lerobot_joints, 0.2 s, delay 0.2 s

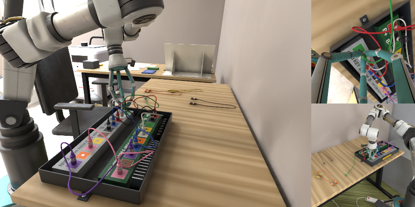R joints 132 44 -112 129 -82 98 0, 405 -212 70, 3 -37 -93, -19 -91 36, 8, tips 0 -11 198, 9 5 199, -8 5 199. Torso joints 151. Base. Camera 186 -887 346, 44 82 -36, 89 -46 2
{"j1.pos": 132.0, "j2.pos": 43.8, "j3.pos": -111.8, "j4.pos": 128.6, "j5.pos": -82.4, "j6.pos": 97.7, "j7.pos": 0.5, "grip.pos": 5, "thumb_x.pos": 0.0, "thumb_y.pos": -10.9, "thumb_z.pos": 198.2, "index_x.pos": 8.9, "index_y.pos": 5.4, "index_z.pos": 198.8, "middle_x.pos": -8.2, "middle_y.pos": 5.4, "middle_z.pos": 198.6, "t1.pos": 151.5, "forward.pos": 0.0, "left.pos": 0.0, "turn_left.pos": 0.0}

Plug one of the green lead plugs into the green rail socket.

{"j1.pos": 131.3, "j2.pos": 43.8, "j3.pos": -112.3, "j4.pos": 129.3, "j5.pos": -84.0, "j6.pos": 97.2, "j7.pos": 1.2, "grip.pos": 5, "thumb_x.pos": 0.0, "thumb_y.pos": 5.1, "thumb_z.pos": 192.1, "index_x.pos": -12.2, "index_y.pos": -7.4, "index_z.pos": 189.2, "middle_x.pos": 12.0, "middle_y.pos": -6.7, "middle_z.pos": 189.0, "t1.pos": 151.4, "forward.pos": 0.0, "left.pos": 0.1, "turn_left.pos": 0.0}
